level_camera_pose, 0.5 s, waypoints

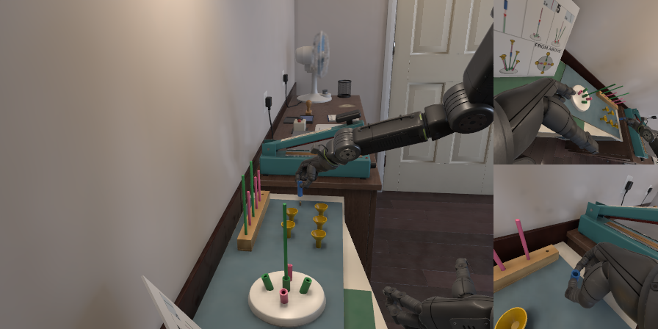R 130 494 1096, -48 87 -13, -27 0 96, 4, tips 14 26 90, 15 48 92, 5 37 55, -8 35 49, -18 34 44. L 218 342 443, 8 15 99, 89 -45 0, 81, tips 13 10 103, 18 -89 104, 3 -90 105, -11 -90 102, -24 -88 86. Base. Camera 533, -2 36 93, 100 5 0
R533623524452587487473500596004t500500500i500500500m500500500r500500500l500500500 L555585361508515599589455500081t500500500i500500500m500500500r500500500l500500500 B500500500

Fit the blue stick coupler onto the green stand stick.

R524598479460585466438502578000t501503499i500495498m500500501r500500501
